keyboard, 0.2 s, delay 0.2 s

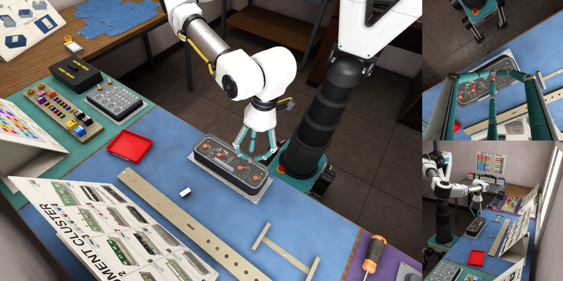R 119 578 404, 0 100 0, -14 0 -99, 20, tips 0 -16 199, 14 8 200, -14 8 200. Base. Camera 684, 0 79 62, 100 0 0

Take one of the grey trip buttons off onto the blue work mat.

> f6
